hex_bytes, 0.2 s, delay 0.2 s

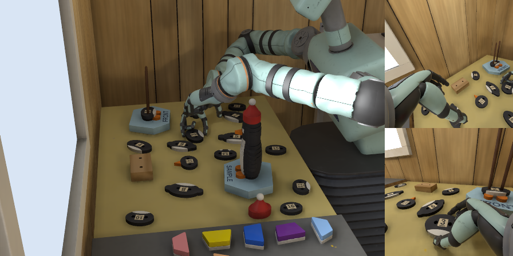R -13 794 1534, 9 67 -73, -99 0 -12, 35, tips 13 7 104, 13 73 106, 5 37 62. L 11 583 1228, 3 86 50, 100 0 -5, 47, tips 13 1 105, 13 -80 106, 5 -37 62. Base. Camera 805, -1 45 89, 100 2 0

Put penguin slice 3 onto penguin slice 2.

800800800800800800C6E80F86D8027FF78A8018008007D88008008008008008006C1800800800800800800800800800800800800
